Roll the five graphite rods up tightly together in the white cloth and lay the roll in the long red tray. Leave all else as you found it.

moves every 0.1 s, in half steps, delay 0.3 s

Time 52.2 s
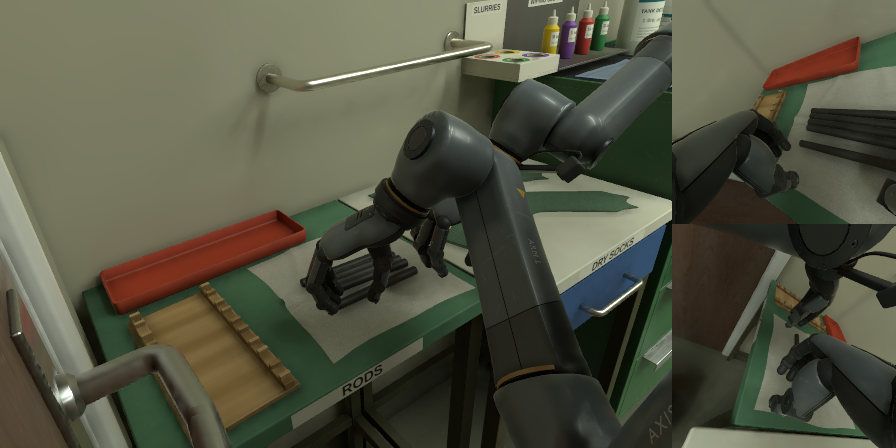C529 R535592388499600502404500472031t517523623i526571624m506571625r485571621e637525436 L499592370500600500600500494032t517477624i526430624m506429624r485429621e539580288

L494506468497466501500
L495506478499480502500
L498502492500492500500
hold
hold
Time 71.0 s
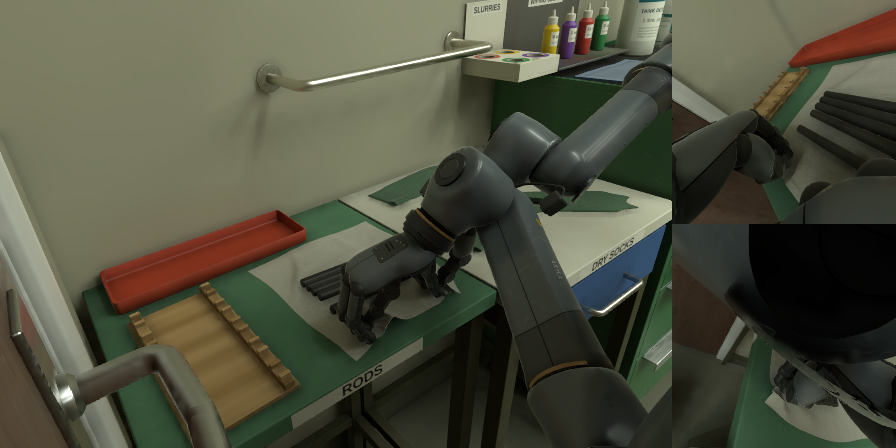C529 R530601386495600501404495474000t515550619i524553624m506554624r487549621e634534433 L503602370490599498596510524000t517454622i524443625m506446624r487448621e546581292

Li499507499m500506499
R501506503 L499508502i499510498m500506499
R501498505 L497502501499502497500t501489496i499511496m500505498
R500488507 L496492502500502496500t503475489i498519492m500508495
R499480506 L493484503501500494500t506463480i498525488m500512493
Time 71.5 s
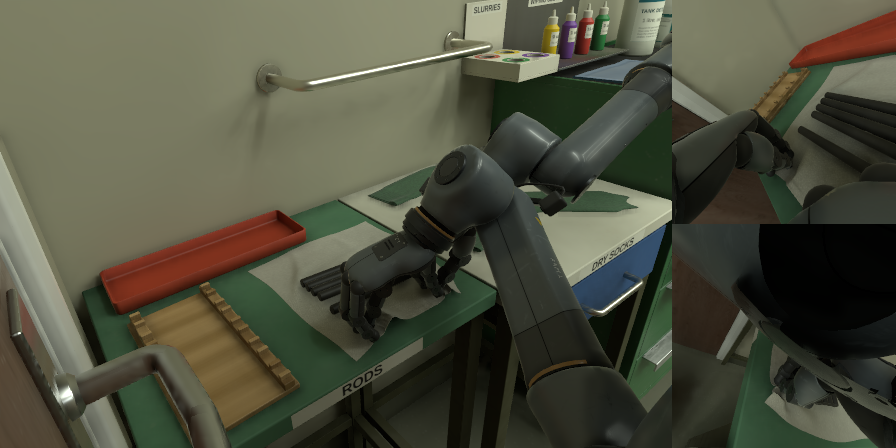C529 R530601386495600501404495474000t515550619i524553624m506554624r487549621e634534433 L503602370490599498596510524000t517454624i524444626m506449626r487452621e546581292

R498478503 L493476503501500494500
R498478503 L493478503500500496500t506466481e488496512
R498486503 L496486502
Rr500502500 Lt501504501i500503499m500500499r500496500
R500500500 Lt501507501
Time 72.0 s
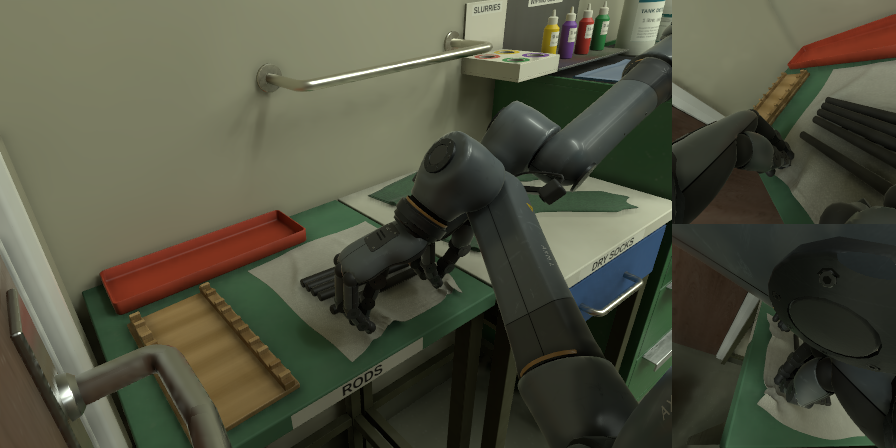C529 R530597388495600501404496474000t515550619i524553624m506554624r487549621e634530434 L502598371495600499597506524000t516451623i524446626m506449625r487452621e545580295

Lr500497500
Rt505516492i499485493m500493497
Rt503509496i499490496m500496498 Lt500498498i500505498
Rt502501499i500494498m500498499 Lt500497498
R500504500t501494501i500498500m500500501 L501504498t500499499i500503499
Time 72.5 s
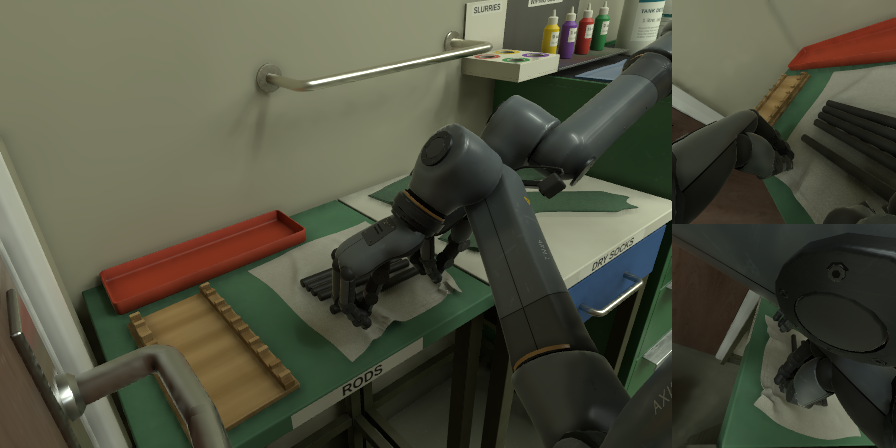C529 R530596388496600501404496474000t515550619i524553624m506554624r487551621e634530435 L501597371495600499597505524000t517457624i524446626m506449625r487449621e544580295

R501508498t500491502i500500501m500502501 L504506498t500497499i500503499m500501500
R501500498t500492502 L501498498
R499488502m500501500 L497488501501500498500
R498486503t500491502i500499500m500499500 L495486501502500497500t500497499
Rt500496502i500499500m500497500 L497494501
Ri500498500m500497500 Lt500498499
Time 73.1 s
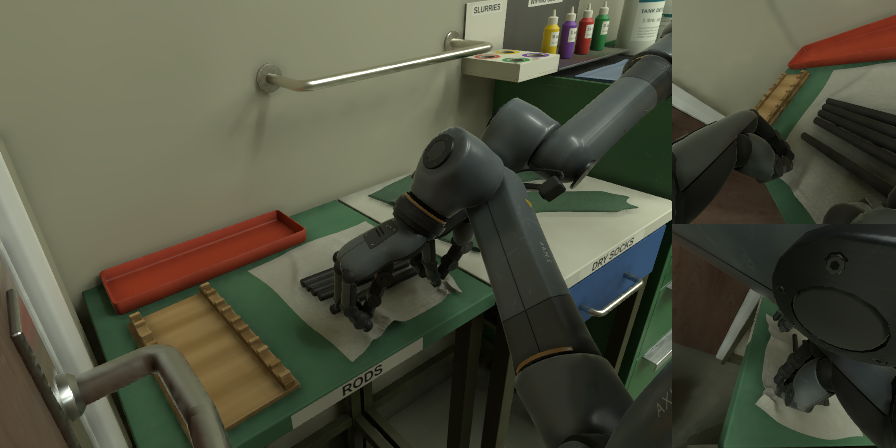C529 R530596388495600501404496474000t516541621i524554626m506555625r487551621e634530435 L502597371495600499597505524000t516457623i524447625m506449625r487448621e545580295

hold
Rt501500501i500503500m500505500r499506500 Li500502499
R503498499t501494500i501511500m500511500r499511500 L499498497t500503500i500497500m500495500r500495500
R504496500t501489500i501516500m500515500r499515500 L497496493499500497500t500516501i501487501m500488501r499485501
R504494500501500498500t500485500i502517499m500516500r499516500 L495494492t500527501i502478501m500478501r498475501
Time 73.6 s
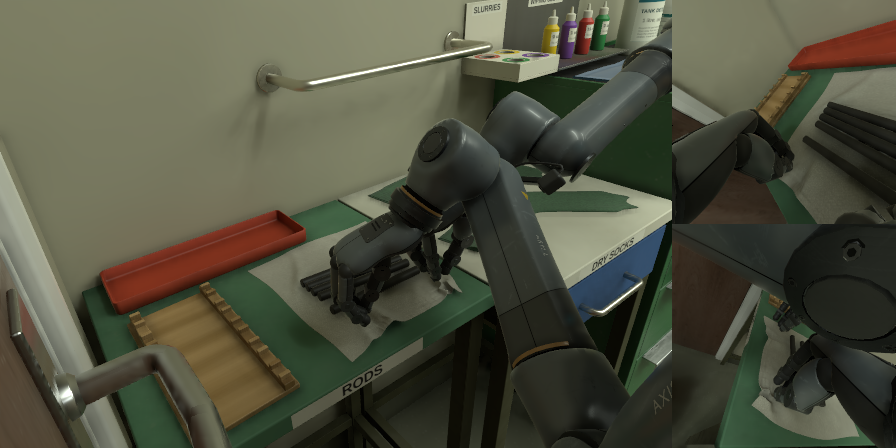C529 R529595388496600501404496474000t516536623i524553626m506552625r487551621e634529435 L501596371496600499597504524000t516458623i524447625m506449625r487448621e544580295

R505494499t500484501i502516499m500514500 L495494492501500498500t500524500i502483500m500477500r498481500
R505494499500500496500t500489500i501511499m500510500r499511500 L494494491501500498500i501486499r499489499
R507494500 L494494491r500495499
R505494499 L495494492500500496500t500501500
R505494499501500498500r500502500 L495494492
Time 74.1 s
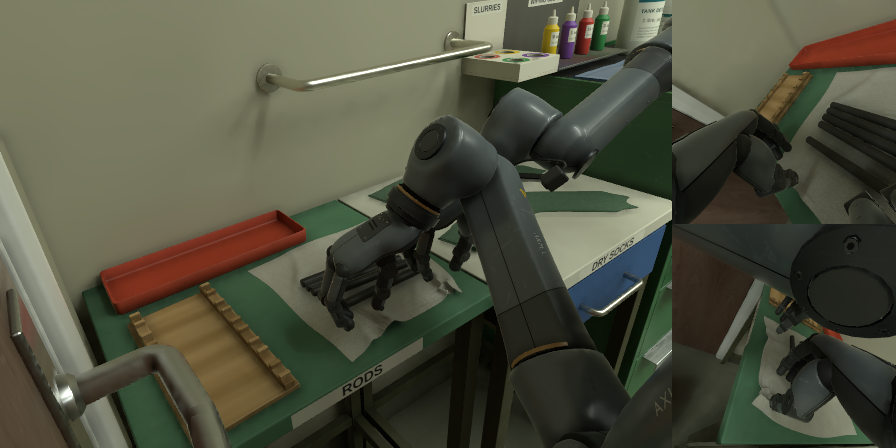C529 R531594388496600501403497474039t517519624i526574625m506574625r485572621e634528435 L500595369498600500597502524040t516482623i526427626m506426625r485425622e544580294

Lt501499501i500501500
Li500501500
hold
hold
hold
